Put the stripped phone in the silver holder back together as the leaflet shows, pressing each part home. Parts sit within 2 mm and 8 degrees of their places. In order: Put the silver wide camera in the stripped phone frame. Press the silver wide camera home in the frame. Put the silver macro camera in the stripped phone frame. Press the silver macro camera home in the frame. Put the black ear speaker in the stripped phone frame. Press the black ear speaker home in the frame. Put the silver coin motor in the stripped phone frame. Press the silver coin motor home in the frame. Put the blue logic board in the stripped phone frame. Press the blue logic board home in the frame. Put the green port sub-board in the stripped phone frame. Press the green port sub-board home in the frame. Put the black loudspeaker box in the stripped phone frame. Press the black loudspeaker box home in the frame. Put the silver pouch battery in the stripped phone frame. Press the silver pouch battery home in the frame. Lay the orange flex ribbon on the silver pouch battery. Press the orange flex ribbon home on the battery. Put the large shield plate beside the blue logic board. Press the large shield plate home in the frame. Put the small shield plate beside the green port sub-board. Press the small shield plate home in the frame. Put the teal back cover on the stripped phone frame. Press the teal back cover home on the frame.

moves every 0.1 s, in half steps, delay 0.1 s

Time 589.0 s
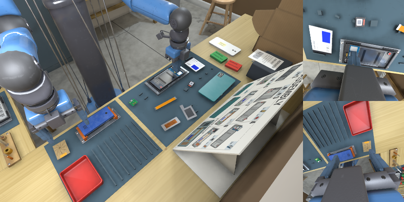C554 R433620306500600500417500445094e388578370 L519645392500600500424500434000e463578448

L500512500
L500512500
L500518500
L500522500
L500522500
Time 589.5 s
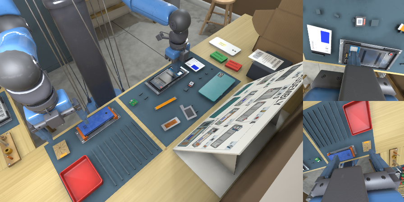C554 R433620306500600500417500445094e388578370 L519647392501600500425500434000e463578448

hold
hold
L500508500
L499492498501500502537
L488472489
L475456477500498500500
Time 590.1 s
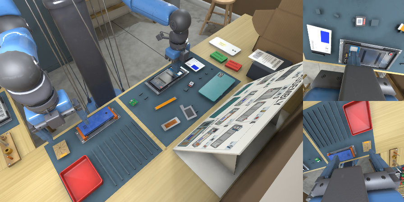C554 R433620306500600500417500445094e388578370 L519646392500600500425500434000e463579448

L451466460499496498500
L432482442500496500500
L425494434500496500500
L427500432498494501500
L426500430499494503500
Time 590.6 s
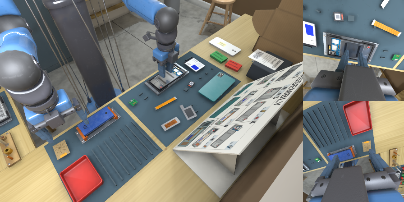C554 R433620306500600500417500445094e388578370 L505639380501600501426501432037e466579449

L426500430499494503500
L424500430
L425500432500496500500
L425502432500494500500
L430510435499494503500
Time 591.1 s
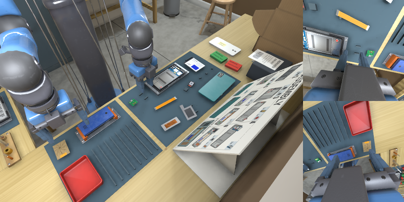C554 R433620306500600500417500445094e388578370 L484639361501600500430501429037e471579440

L454526456
L478538480
L494528494
hold
hold
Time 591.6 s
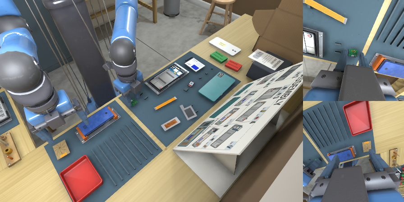C554 R433620306500600500417500445094e388578370 L473646351500600500432500427037e471578431

hold
L500506500
L500512500
L500514500
L500512500
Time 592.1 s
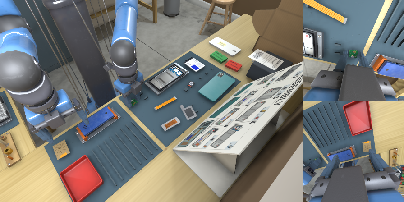C554 R433620306500600500417500445094e388578370 L473647351500600500432500427037e471578431

L500508500
L500504500
hold
hold
L500500500499500498497
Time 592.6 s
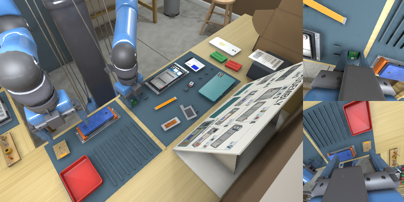C554 R433620306500600500417500445094e388578370 L473649351500600500432500427037e471578430

hold
hold
hold
hold
L500498500500500500497
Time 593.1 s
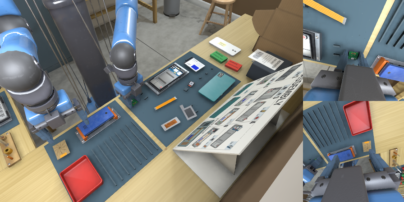C554 R433620306500600500417500445094e388578370 L473649351500600500432500427034e471578431

hold
L500500500500500500497
hold
L500500500500500500497
hold
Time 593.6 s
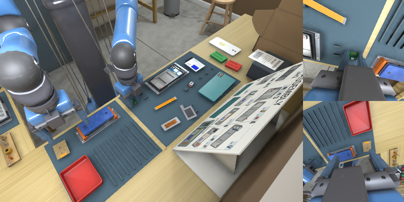C554 R433620306500600500417500445094e388578370 L474649351500600500432500427028e471578430

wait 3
L501486502
L501470504500496500500
L509456509500482500500
L521450518500464500500
L530466528500450500500
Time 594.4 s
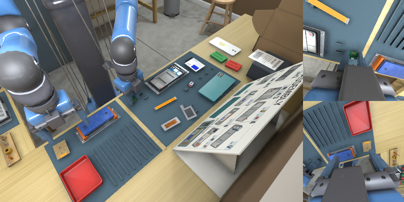C554 R433620306500600500417500445094e388578370 L474643352500600500436500423027e471579432

L534488531500442500500
L536500532502440499500
L536500532502440499500
L536500532500438500500
L535500530500438500500
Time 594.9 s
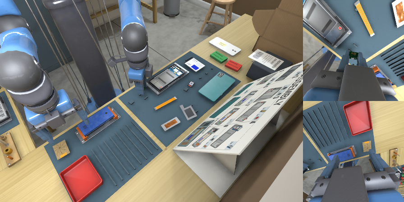C554 R433620306500600500417500445094e388578370 L484639360500600500484500401027e471579439

L536500532500440500500
L536500532500440500500
L534502533501438497500
L534504531501440497500
L528516527500452500500
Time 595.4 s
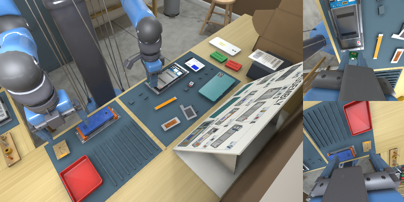C554 R433620306500600500417500445094e388578370 L494639369500600501542500409027e469579445

L522530520500464500500
L512530511500480500500
L503520501
L499510498
hold
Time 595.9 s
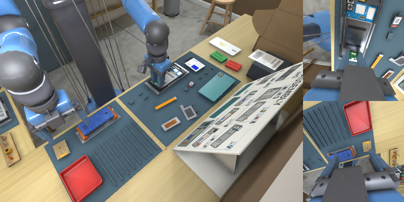C554 R433620306500600500417500445094e388578370 L498645373500600501566501425027e468579447

hold
hold
L501500502
hold
L501502502
L500502500501500502505
